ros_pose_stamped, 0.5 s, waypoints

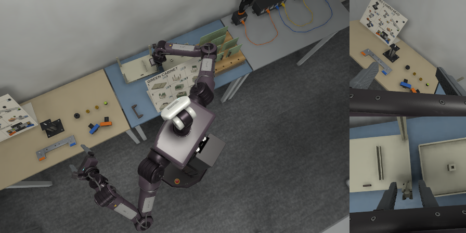R 509 -417 925, 28 -19 -94, -55 -83 0, 40. L 427 372 1245, 90 -13 -42, 2 -94 33, 110. Base. Camera -29 216 2406, 14 -24 -96, -84 -55 2
right_pose: {position: {x: 0.5093, y: -0.4169, z: 0.9247}, orientation: {x: 0.942, y: -0.285, z: 0.167, w: 0.052}}
right_gripper: {position: 0.0404}
left_pose: {position: {x: 0.4268, y: 0.3718, z: 1.2447}, orientation: {x: 0.836, y: 0.095, z: 0.523, w: 0.136}}
left_gripper: {position: 0.1100}
base: {forward: 0.0000, left: 0.0000, turn_left: 0.000}

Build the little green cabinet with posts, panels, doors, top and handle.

right_pose: {position: {x: 0.5268, y: -0.4237, z: 1.0156}, orientation: {x: 0.943, y: -0.285, z: 0.166, w: 0.053}}
left_pose: {position: {x: 0.4266, y: 0.3718, z: 1.2447}, orientation: {x: 0.836, y: 0.095, z: 0.523, w: 0.136}}
base: {forward: 0.0000, left: 0.0002, turn_left: 0.000}
